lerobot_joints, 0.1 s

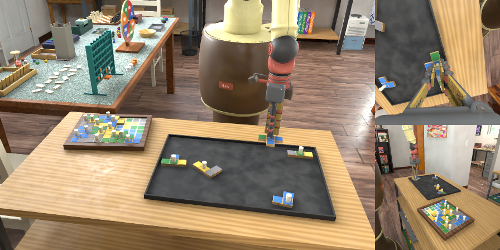R joints -31 24 40 96 0 19 -60, 457 256 87, 1 0 -100, -100 -1 -1, 11. Torso joints 383. Camera 1436 409 668, -78 -37 -51, -43 90 0
{"j1.pos": -30.8, "j2.pos": 23.5, "j3.pos": 40.1, "j4.pos": 96.2, "j5.pos": 0.3, "j6.pos": 19.4, "j7.pos": -60.1, "grip.pos": 9, "t1.pos": 382.9}

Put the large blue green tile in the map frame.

{"j1.pos": -28.1, "j2.pos": 21.3, "j3.pos": 39.6, "j4.pos": 97.7, "j5.pos": 0.3, "j6.pos": 21.3, "j7.pos": -57.8, "grip.pos": 0, "t1.pos": 382.9}
